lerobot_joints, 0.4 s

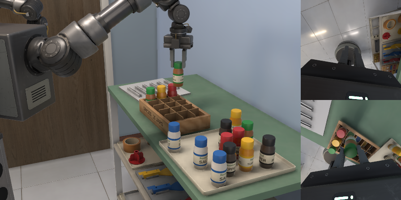R joints -40 139 22 86 -63 37 123, 527 -505 997, 0 0 -100, -2 -100 0, 36. L joints 116 21 -115 102 -70 21 0, 527 168 931, 0 0 -100, 19 -98 0, 16. Torso joints 640. Base. Camera -790 -868 1375, 87 32 -36, 34 -94 -2
{"right_j1.pos": -39.9, "right_j2.pos": 139.2, "right_j3.pos": 22.0, "right_j4.pos": 86.0, "right_j5.pos": -62.7, "right_j6.pos": 37.4, "right_j7.pos": 123.2, "right_grip.pos": 33, "left_j1.pos": 116.3, "left_j2.pos": 20.6, "left_j3.pos": -115.1, "left_j4.pos": 101.8, "left_j5.pos": -69.9, "left_j6.pos": 20.8, "left_j7.pos": 0.4, "left_grip.pos": 15, "t1.pos": 640.2, "forward.pos": 0.0, "left.pos": 0.0, "turn_left.pos": 0.0}

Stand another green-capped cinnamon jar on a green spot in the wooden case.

{"right_j1.pos": -42.4, "right_j2.pos": 137.6, "right_j3.pos": 22.6, "right_j4.pos": 87.6, "right_j5.pos": -60.6, "right_j6.pos": 34.3, "right_j7.pos": 124.9, "right_grip.pos": 28, "left_j1.pos": 116.3, "left_j2.pos": 20.6, "left_j3.pos": -115.1, "left_j4.pos": 101.8, "left_j5.pos": -69.9, "left_j6.pos": 20.8, "left_j7.pos": 0.4, "left_grip.pos": 15, "t1.pos": 640.2, "forward.pos": 0.0, "left.pos": 0.0, "turn_left.pos": 0.0}
